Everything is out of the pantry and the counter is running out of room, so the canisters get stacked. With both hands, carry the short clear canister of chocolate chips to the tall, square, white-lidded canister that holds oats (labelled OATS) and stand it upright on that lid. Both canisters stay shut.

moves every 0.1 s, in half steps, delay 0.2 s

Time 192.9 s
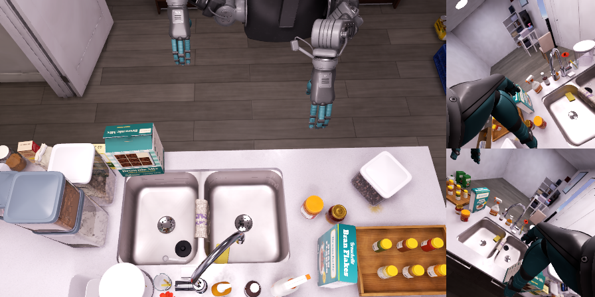C565 R468725448500600499503500400096t515488623i521606624m504606625r487607622e432727540 L563724387500600501497499600096t515512623i521394624m504394625r487393622e601727475

hold
B505500505
B518500519
B535500536
B547499549
B550497552
B543496544
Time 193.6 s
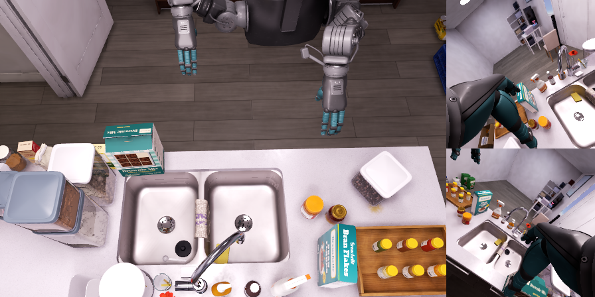C565 R475725434500600499509500400096t515488623i521606624m504606625r487607622e433727527 L574725379500600501491499600096t515512623i521394624m504394625r487393622e604727471

B528497528
hold
hold
hold
hold
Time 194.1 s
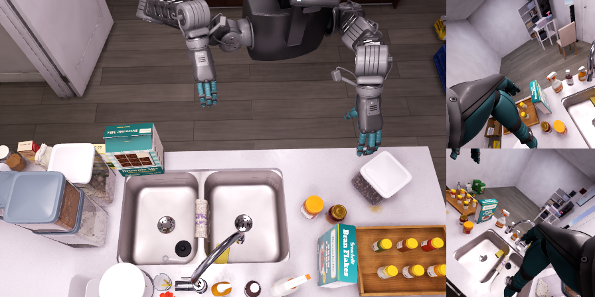C565 R487725409500600500520500402096t515488623i521606624m504606625r487607622e436727493 L591724365500600501480499598096t515512623i521394624m504394625r487393622e613727459

hold
hold
hold
Re504492509
Re509484518
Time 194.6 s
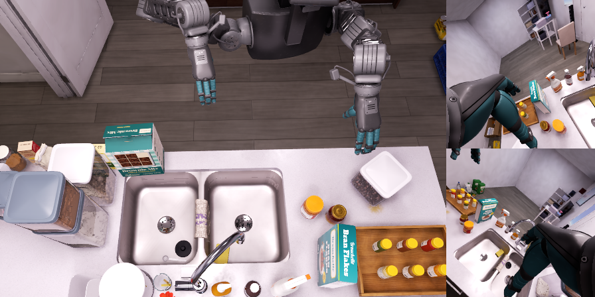C565 R487725411500600499519500402096t515488623i521606624m504606625r487607622e436727495 L591724366500600501481499598096t515512623i521394624m504394625r487393622e613727460

Re514478524
R502508499501500497500 L504504498499498503500
R505522496501498493500 L512512497498496505500
R509544491501498484500e478532495 L526524494498492510500
R515564489501498479500 L537536498497488512500
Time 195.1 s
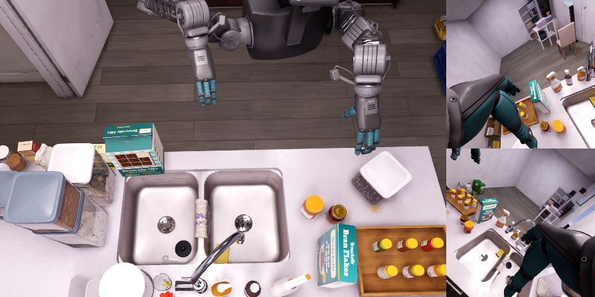C565 R487726410501600500520500402096t515488623i521606624m504606625r487607622e437724498 L591725366499600500480500598096t515512623i521394624m504394625r487393622e614728459

R520580486503498474500 L547548502494486516500e612568469
R526592481505498469500 L558560510492482519500
R534600477506498466500 L563566517488482521500
R540604477508498465500 L562570524486482522500
R546604476508496465500e477602460 L561570526486482522500
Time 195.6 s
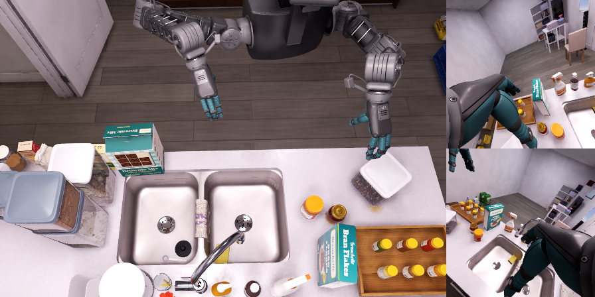C565 R492744407522598503521498402096t515488623i521606624m504606625r487607622e430737495 L602736366487599494468502595096t515512623i521394624m504394625r487393622e638743452

R553600473508498465500e486590465 L559572527486482522500
R561596474509498467500 L558572528484482523500
R567592473510498469500 L556572529484482523500
R569590474510498471500 L557572531486482522500
R575586471510498471500 L556572529486482522500e571580557
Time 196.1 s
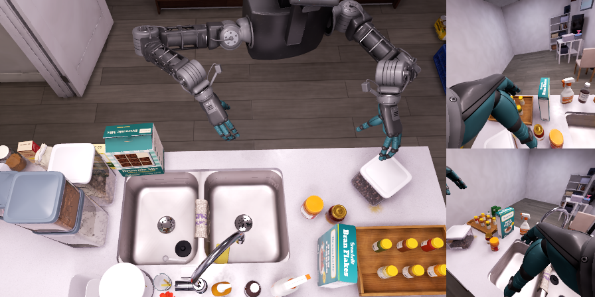C565 R506769401549587511523499403096t515488623i521606624m504606625r487607622e424760486 L616754373471593477453507588096t515512623i521394624m504394625r487393622e664767455

R580584473511498473500 L557572531486482522500e568574565
R582580472512500474500 L557572533485482520500
R585576473512502474500 L556572533485480520500
R586574475511502477500 L554572534485480520500
R588574476512502479500 L554572534485480520500
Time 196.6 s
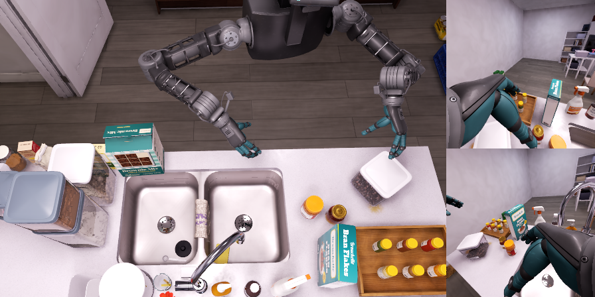C565 R526789394568571520524503403096t515488623i521606624m504606625r487607622e428782473 L630771380460582460438508578096t515512623i521394624m504394625r487393622e681788470

R591572477512502479500 L555572536485480520500
R591570477513504481500 L555572536485480520500e542540602
R593570481514504482500 L554572539485480520500e540526607
R595566482512506483500 L554570539485478520500e535516607
R596566483512506483500 L552572540485478520500e530508605
